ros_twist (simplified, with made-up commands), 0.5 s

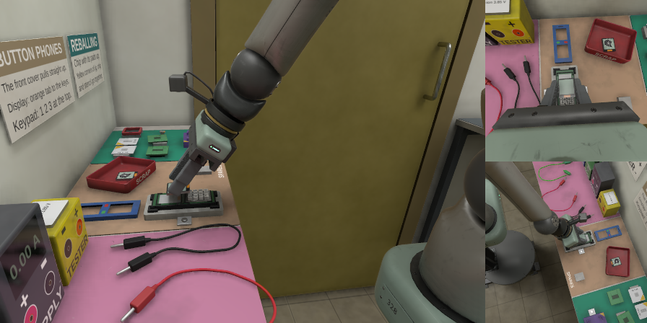R 445 -225 55, 57 -6 -82, 0 -100 8, 32. Camera 416 246 302, -16 -90 -41, -99 16 3

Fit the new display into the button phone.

twist: {linear: {x: 0.020, y: -0.001, z: -0.014}, angular: {x: 0.00, y: 0.00, z: 0.00}}
gripper: {position: 0.028}
